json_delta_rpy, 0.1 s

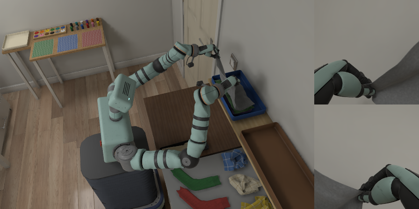R 637 -136 1392, 60 39 -69, 75 0 66, 0, tips 12 35 105, 19 40 105, 3 38 106. L 635 68 1384, 65 -8 -75, -76 1 -65, 0, tips 13 -37 105, 18 -44 106, 4 -37 104. Base. Camera 181 -884 2262, 8 64 -76, 97 -22 -9

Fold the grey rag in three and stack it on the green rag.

{"right": {"position": {"x": 6.6, "y": -0.1, "z": -4.2}, "rotation": {"roll": -0.1, "pitch": 0.7, "yaw": -0.5}, "grip": 0.01}, "left": {"position": {"x": 6.5, "y": 1.2, "z": -4.9}, "rotation": {"roll": 0.0, "pitch": 0.4, "yaw": 0.0}}}
